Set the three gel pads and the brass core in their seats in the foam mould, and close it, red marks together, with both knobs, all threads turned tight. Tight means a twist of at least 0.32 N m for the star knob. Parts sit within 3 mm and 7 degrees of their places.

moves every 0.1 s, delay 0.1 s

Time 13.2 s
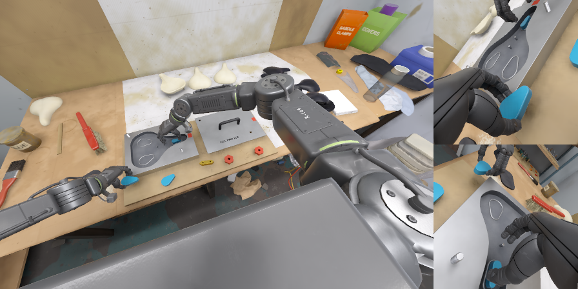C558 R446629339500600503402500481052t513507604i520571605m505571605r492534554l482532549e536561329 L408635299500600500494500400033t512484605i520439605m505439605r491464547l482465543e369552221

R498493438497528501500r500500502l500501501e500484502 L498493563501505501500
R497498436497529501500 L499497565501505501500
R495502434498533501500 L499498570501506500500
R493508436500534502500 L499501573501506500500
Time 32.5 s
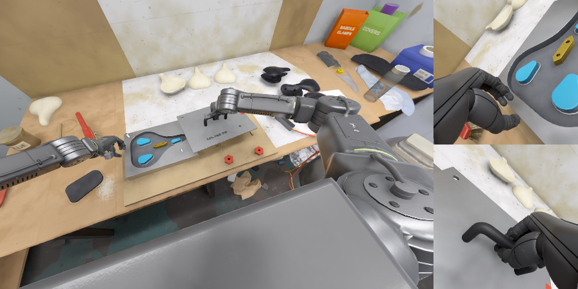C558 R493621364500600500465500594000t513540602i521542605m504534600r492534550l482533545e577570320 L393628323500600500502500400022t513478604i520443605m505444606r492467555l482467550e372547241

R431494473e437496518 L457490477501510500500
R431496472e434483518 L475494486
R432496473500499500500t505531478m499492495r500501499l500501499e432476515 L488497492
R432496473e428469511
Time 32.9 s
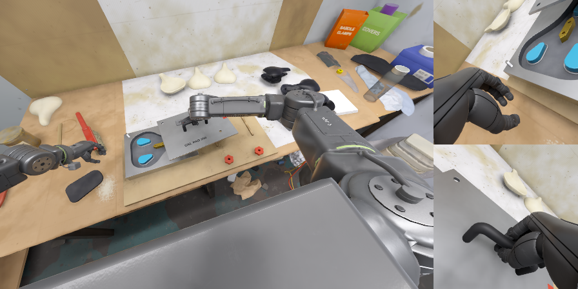C558 R470621356500600500465500594000t513541602i521543605m504534600r492534548l482534544e557570326 L379625316500600501492501400022t513478604i520443605m505444606r492467555l482467550e370546228

R433495474e426471504
R434495475e428480496
R437495475e433492488 L502498499500501500500
R444496477e441500484
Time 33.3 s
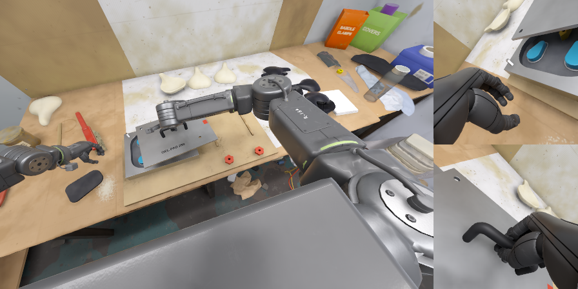C558 R448621347501600499464501593000t513540602i521543605m504534600r492535547l482535543e534561328 L379625316500600501492501400022t513478604i520443605m505444606r492467555l482467550e370546227

R453496480e451502483
R466497485e463504485
R477497490e475506488
R488497494e486506492
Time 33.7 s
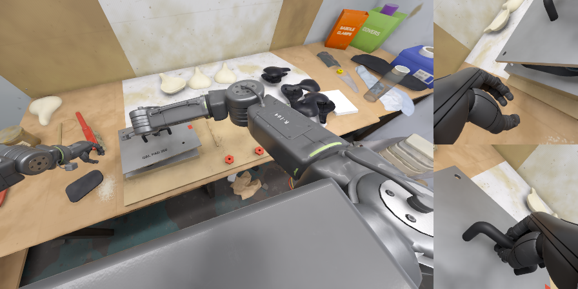C558 R432621342501600500465501593000t513541602i521543605m504534600r492535547l482535543e517561323 L379625316500600501491501400022t513478604i520443605m505444606r492467555l482467550e370546227

hold
hold
hold
Rt504531479i492476486r499501499
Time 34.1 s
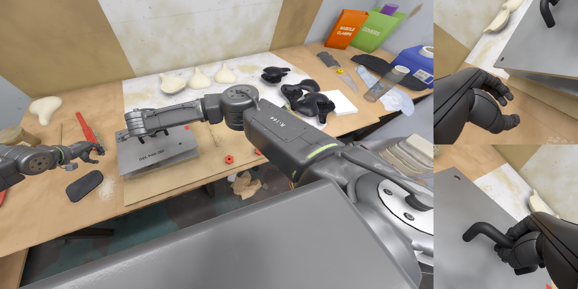C558 R430622341501600500464501593000t513541602i521543605m504534600r492535547l482535543e514563321 L379625316500600501491501400022t513478604i520443605m505444606r492467555l482467550e370546227

hold
hold
R504495499 L503498498
hold
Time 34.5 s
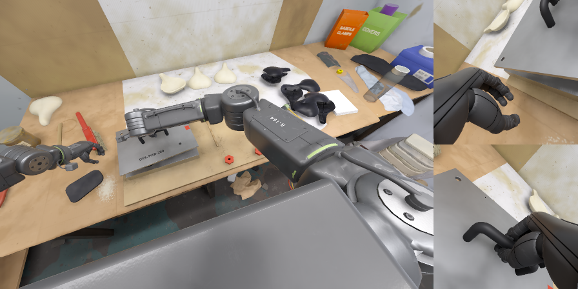C558 R430622341501600500464501593000t513540602i520543605m504534600r491536547l482535543e514563321 L379625316500600501491501400022t513478604i520443605m505444606r492467555l482467550e370546227

hold
hold
R502495499
hold
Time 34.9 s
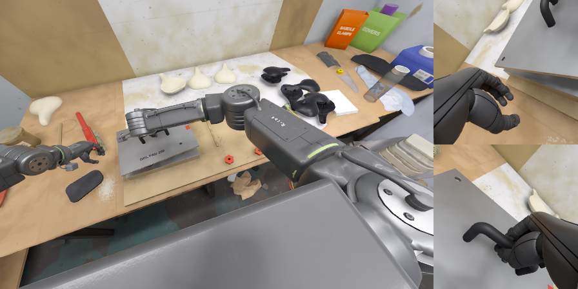C558 R430622341500600500464501593000t513540602i520543605m504534600r491536547l482535543e514563321 L379625316500600501491501400022t513478604i520443605m505444606r492467555l482467550e370546227

hold
R501496499501501500500
R501498500501502500500
R501501500500504500500t503530479i492475485
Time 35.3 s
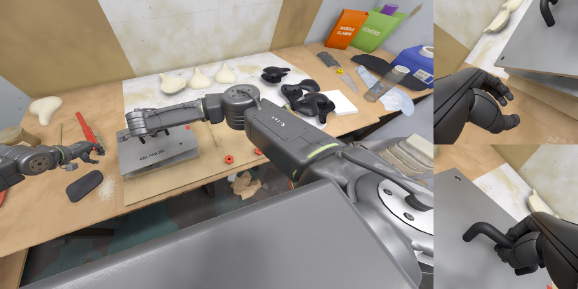C558 R430622341501600500465500594000t513540602i520543605m504534600r491536547l482535543e514563321 L379625316500600501491501400022t513478604i520443605m505444606r492467555l482467550e370546227

R501502501500505500500
R501503501500505500500
R501503500501504500500
R502503500501503500500
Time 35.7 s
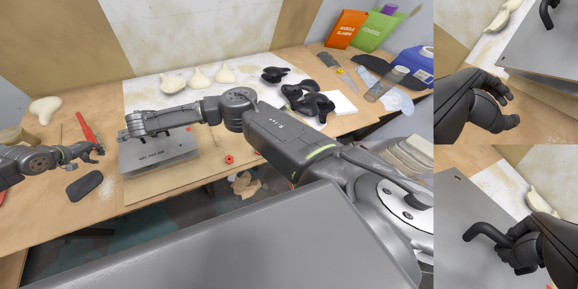C558 R430624341501600500470500595000t513540602i520543605m504534600r491536547l482535543e513564320 L379625316500600501491501400022t513478604i520443605m505444606r492467555l482467550e370546227

R501503500
R501502500500502500500
R501502499
R502503499
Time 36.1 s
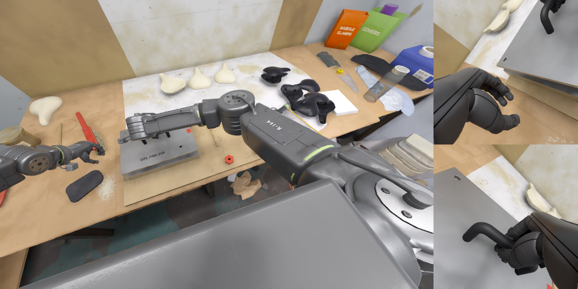C558 R430626342501600500472500596000t513540602i520543605m504534600r491536547l482535543e512566319 L379625316500600501491501400022t513478604i520443605m505444606r492467555l482467550e370546227

R502503499500501500500t503529480
R502503499
R501503499
R501503499
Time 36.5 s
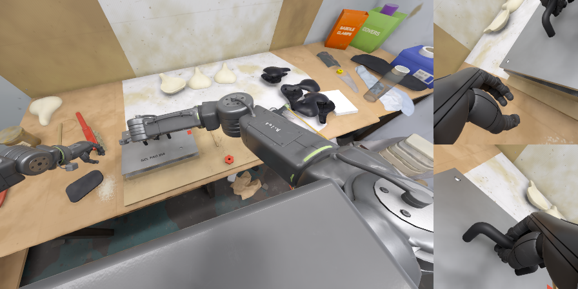C558 R430629342501600500473500596000t513540602i520543605m504534600r491536547l482535543e511567318 L379625316500600501491501400022t513478604i520443605m505444606r492467555l482467550e370546227

R501503499
R501503499e498508496
R501503499
R502503499
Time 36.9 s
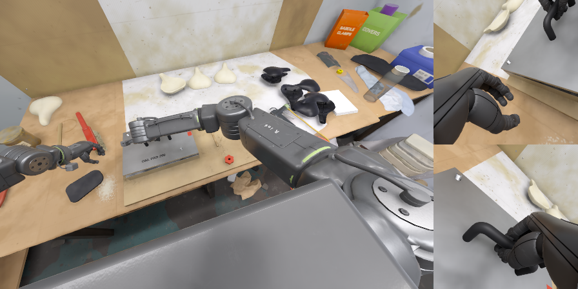C558 R430631342501600500473500596000t513540602i520543605m504534600r491536547l482535543e511569317 L379625316500600501491501400022t513478604i520443605m505444606r492467555l482467550e370546227

R502505499t501522488i494482490m499495497
R502505499t500507497i498495498m500499499
Rt500499500i500501500m500501500
Rt500499500i500502500m500502500
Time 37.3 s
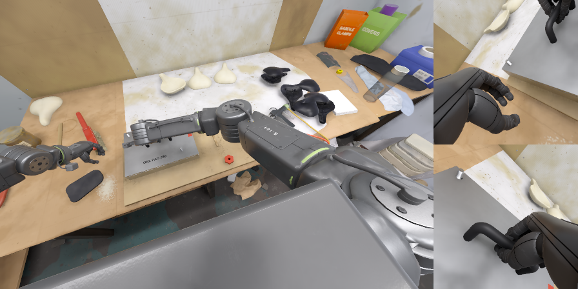C558 R430633342501600500473500596000t513539602i520543605m504534600r491536547l482535543e511571317 L379625316500600501491501400022t513478604i520443605m505444606r492467555l482467550e370546227

Rt500499500i500501500m500502501
Rt500498500i500502500m500503501
Rt499492501i501507500m501511502r500500501l500500501
Rt499481502i500512500m501516504r500499503l500499503
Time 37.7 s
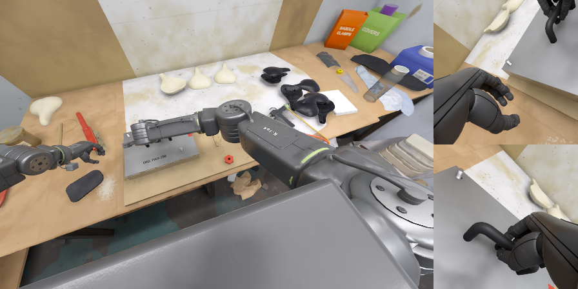C558 R430634342501600500473500596000t514538602i521546606m504536600r491536547l482535543e511571317 L379625316500600501491501400022t513478604i520443605m505444606r492467555l482467550e370546228

Rt498476502i500512500m501520505r501497504l501498505
Rt499487502i499508500m500515504r500498505
Rt500497501r500499504l500500503
Rr500500504l500500502 L502499499t500501500i500499500m500498500
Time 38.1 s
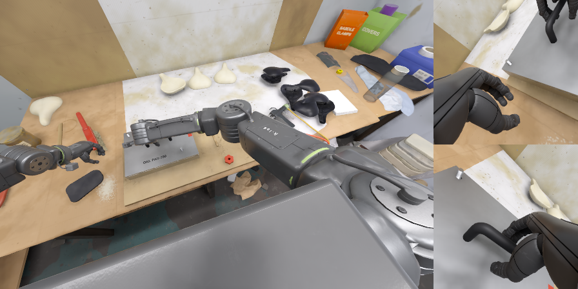C558 R430633342501600500473500596029t512517604i520559606m505557605r492533551l482533547e511571317 L379625316500600501491501400022t513478604i520443605m505444606r492467555l482467550e370546228

R501495500r500500504 L508500500498502501500t500507500i500493500m500493500
R502487500m500501500r500500505l501500501 L518500501496505501500t500513500i500488500m500487500
R509473499500498500500r500501504l501500501 L537500503493511501500t500513500i500487500m500487500
R519459498500494500500i500501500r500501501l500500501e524474521 L556501504490516502500
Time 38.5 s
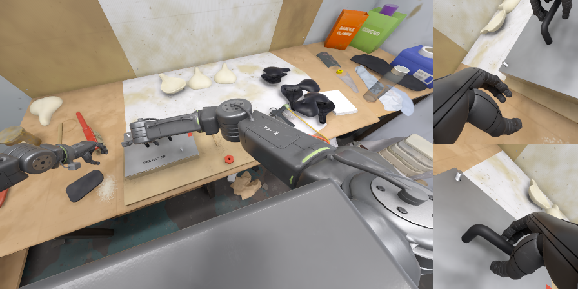C558 R430631342501600500473500596028t513519605i520559606m505559605r492533556l482533549e511571317 L382626317500600498488498401040t513487605i520435606m505434606r492467555l482467550e370546229

R539459498500489500500t500494500i500506500m500506500r500500499e545459531 L573502505488521503500
R559468497500483500500t500488500i500512500m500512500e565458533 L583502505487525504500
R574482496499479500500r500500499e582467528 L588502505488526504500
R582491494499477500500 L589502505490527505500
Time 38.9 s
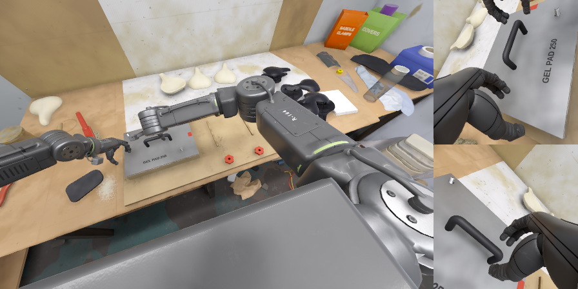C558 R443619342501600501460499592044t513511605i520568606m505568606r492534556l482533550e523560326 L405626318494599486465484408051t513492604i520429605m505428606r492467555l482467550e372545240

R584496493499476499500 L589503504492527504500e529497563
R584497493499475499500e596492497 L589503503494527504500e534498564
R584498493499475499500e596492487 L589503503496527502500e539500562
R584500494499475500500e595490477 L589503503498527501500e542504558
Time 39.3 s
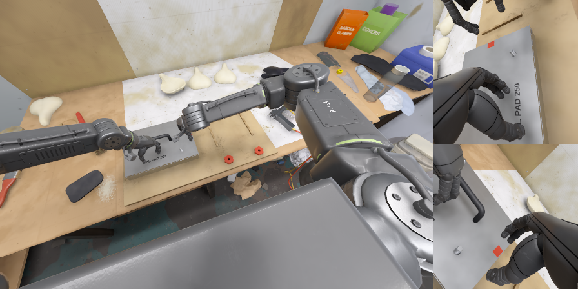C558 R469618340501600501437499578052t513507605i520571606m505571605r492534556l482533550e553554330 L433628320483597480440474425051t513493604i520429605m505428606r492467555l482467550e380543260

R584500494499475500500e590484469 L588502503501527499500e547508550
R583499494499476500500e584481461 L588503503502527496500e546511545
R583499493499476500500e577480454 L587503502504527494500e549515541
R582499493499476500500 L586502503505526491500e550517536
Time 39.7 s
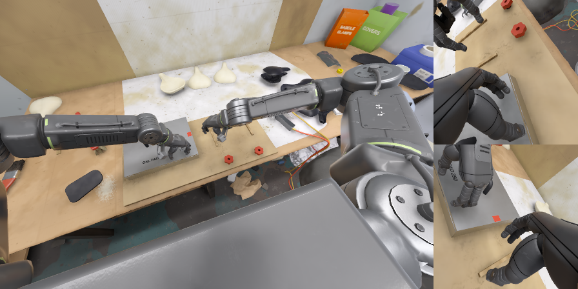C558 R496618339501600501418500557052t513507605i520571606m505571605r492534556l482533550e583550321 L462628321479597486419475447051t513493604i520429605m505428606r492467555l482467550e394545278

R582500494499475500500 L585503503505526489500
R581501495500476500500 L584504503505526487500
R579507495500476501500 L581506503504526486500
R577514495500477501500 L576510503504524485500
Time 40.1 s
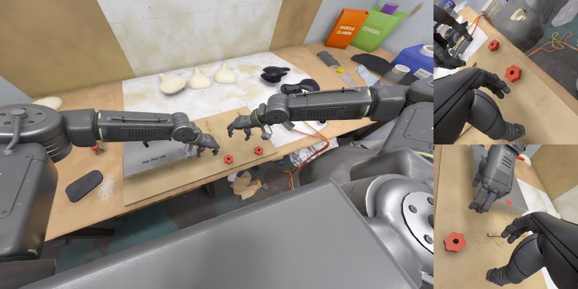C558 R523618337501600501405501533052t513507605i520571606m505571605r492534556l482533550e604545303 L490630323487599496405486473051t513493604i520429605m505428606r492467555l482467550e410551290

R567527496500480501500 L559513503503519488500
R553539497500484501500 L540515502502512491500
R535541497500489500500 L520512501501507494500
R519534498 L508507500501503497500
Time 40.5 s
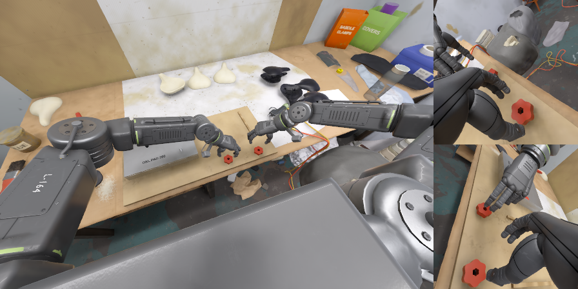C558 R544628336499600500401499511052t513507605i520571606m505571605r492534556l482533550e613548290 L509634324499600499400499493051t513493604i520429605m505428606r492467555l482467550e424563293

R508522498
hold
hold
hold
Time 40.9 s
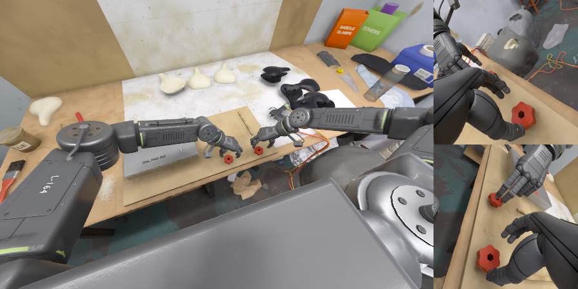C558 R547635336500600500400500508052t513507605i520571606m505571605r492534556l482533550e612549292 L511635324500600500400500495051t513493604i520429605m505428606r492467555l482467550e426566293

hold
R499499499
hold
R498499499
R497499499 L497500500
R497499499
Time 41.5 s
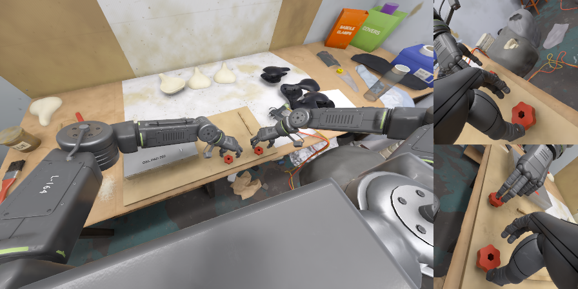C558 R547635336500600500400500508052t513507605i520571606m505571605r492534556l482533550e612549292 L511635324500600500400500495051t513493604i520429605m505428606r492467555l482467550e426566293

hold
R498499498
hold
hold
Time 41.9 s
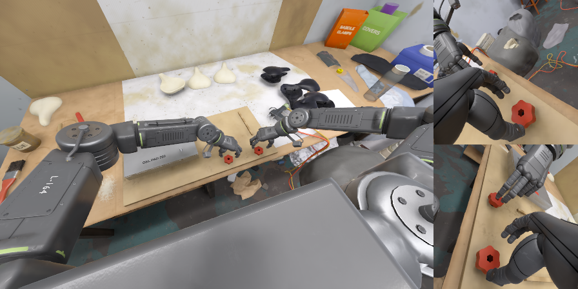C558 R546635336500600500400500508052t513507605i520571606m505571605r492534556l482533550e612549292 L510636325500600500400500495051t513493604i520429605m505428606r492467555l482467550e425566292

hold
R500504499 L499504498500499500500e503499501
R500510499 L500510498
R500517499 L500517499
R501520499500501500500 L500521499500499500500
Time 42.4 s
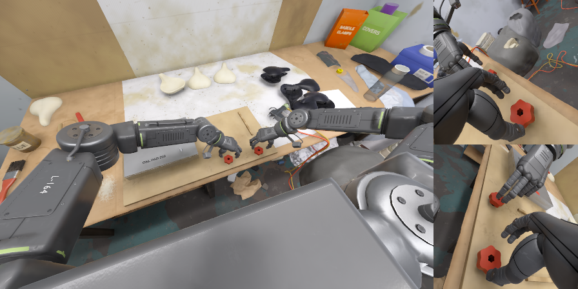C558 R546637336500600500400500508052t513507605i520571606m505571605r492534556l482533550e611550293 L510637325500600500400500494051t513493604i520429605m505428606r492467555l482467550e426566293

R500519499 L500519499
R500514499t500502500i500498500m500497500 L500515498501499500500t500496500i500502500m500503500
R499509499t500504500i500496500m500495500 Lt500494500i500505500m500505500
Rt500504500i500496500m500495500 L500505498m500505500
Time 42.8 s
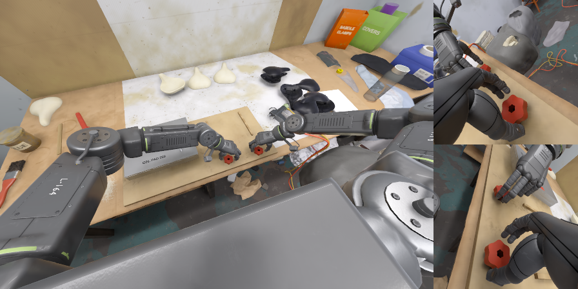C558 R547643336500600500400500509051t513507605i520571606m505571606r492534556l482533550e609552296 L510643325500600500400500493050t513492604i520429605m505429606r492467555l482467550e428570292

R500502499t500504500i500495500m500495500 Lt500495500i500505500m500505500
Rt500504500i500495500m500495500 L499502499t500496500i500505500m500506500
Rt500504500i500495500m500495500 Lt500496500i500505500m500506500
R499500498t500504500i500494500m500495500 Lt500496500i500505500m500506500
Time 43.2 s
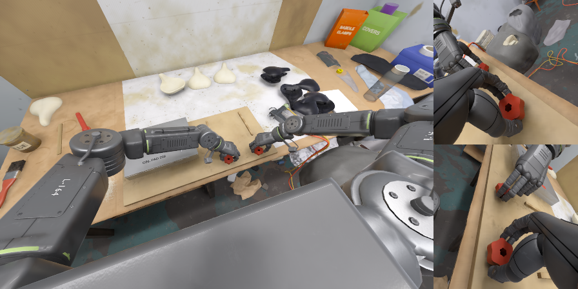C558 R547645336500600500400500509040t513512605i520565606m505564606r492534556l482533550e609552297 L511645324500600500400500493037t513486605i520435605m505436606r492467555l482467550e428571291

Rt499500500i500494500m500499500 Lt500497499i500502499m500502499
Rt500501500i500499500m500499500 Lt500490498i499504499m500504498r500499499l500499499
Rt500509499i499497499m500496499r500500499 Lt501483496i499507498m500507497r500500497l500500498
Rt501515498i499495499m500493498r500500497l501500498 L500499499t501482496i499508498m500508497
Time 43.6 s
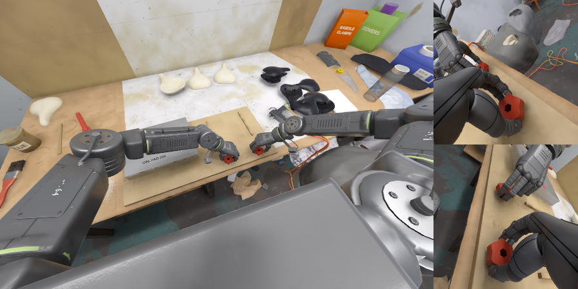C558 R547645336500600500400500509037t513512605i520561606m505562606r492534556l482533550e609552297 L510645325500600500400500493034t513485604i520437605m505438605r492466555l482467550e428571291

Ri499494499 Lt501482496i499509498m500509497r500500498l501500498
Rt501515497i499493498m500492497 Lr500500498l501499498
Rt501514497r500500498l501500498 L500498499i499508499r500500498
R500499499m500492498r500500498 Lr500500498l500500498
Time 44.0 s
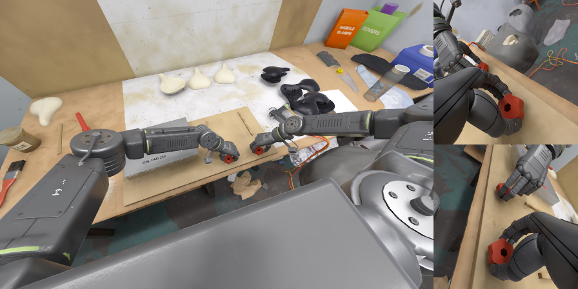C558 R547645336500600500400500509033t513515605i520560605m505561605r492534553l483533548e609552297 L511645325500600500400500493033t513484604i520438605m505439605r492466551l483467547e428571291

Ri499493499r500500498l500500498
L500499498r500500498l500500498
Rr500500498l500500498
hold
Lr499499499l500499499
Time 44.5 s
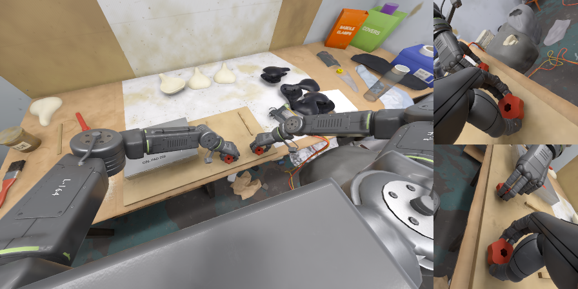C558 R547645336500600500400500509033t513515604i520560605m505561605r492534550l482533545e609552297 L511645324500600500400500493033t513484604i520438605m505439605r492467549l482467544e428571291

Rr500501498l500501499 L500495499
L499487499
R498496499 L496471500500498500500
R496489499 L490453501500496500500r500499499l500499499e482466505
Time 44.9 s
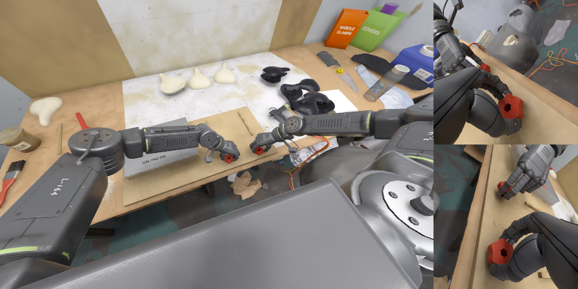C558 R547645336500600500400500509033t513514604i520560605m505561605r492534548l482534544e609552296 L511643324500600501400500493033t513484604i520438605m505439605r491466548l482466544e428571292

R484482498500498500500 L477442504500490500500e471455503
R465477498500495500500r499501499l500501499 L460441508500482500500e457450495
R446476497500493500500e483499524 L443451512499475500500e448455485
R431478498501491500500 L429465515499469500500e445462478
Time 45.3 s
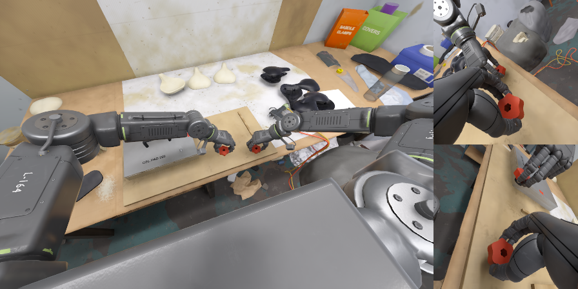C558 R540640336500600500400500506034t513515604i520560605m505561605r491535548l482534543e608551297 L502625327500600501402500479033t513484604i520438605m505439605r492465547l482465543e418558293

R423481497501490500500 L421480517499465500500
R419483497500490500500 L418490517500463500500
R419485496500490501500t502516497r500501499e445496547 L417495518500462500500
R418486496500490501500t502518496i499492498m500491497 L417498518500462500500
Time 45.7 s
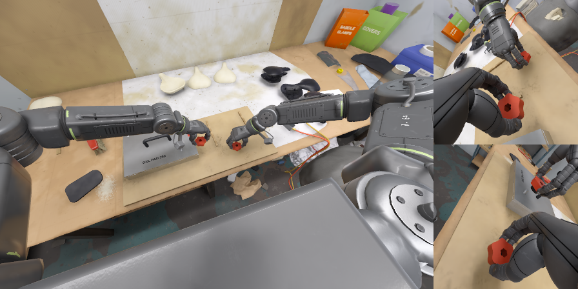C558 R516633335500600500400500495033t513515604i520560605m505561605r491535547l482535543e598550310 L477618333500600500418500443033t513484604i520438605m505439605r492465547l482465543e401547284

R419486496501490501500t502520496i499491498m500490497 L416499518500462500500
R418486496500490501500 L416500518500463500500
R419486496500490501500e431501528 L415501518500463500500
R418487496500490501500e426503523 L416500518500462501500
